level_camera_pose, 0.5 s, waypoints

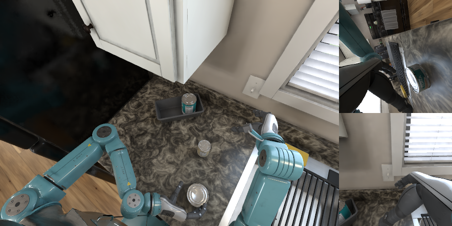R 233 509 276, -33 74 58, 83 -5 55, 94, tips 15 -8 124, 21 100 126, 4 102 125. L 24 665 53, 63 51 58, -69 2 73, 95, tips 15 8 124, 22 -101 125, 4 -102 126. Camera 755, -7 84 54, 100 8 0
R558627319467574558583495555094t500500500i500500500m500500500 L506666263563551558431502573095t500500500i500500500m500500500

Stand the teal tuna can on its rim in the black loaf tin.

R559627319i500502500 L506669259564551558433500574094
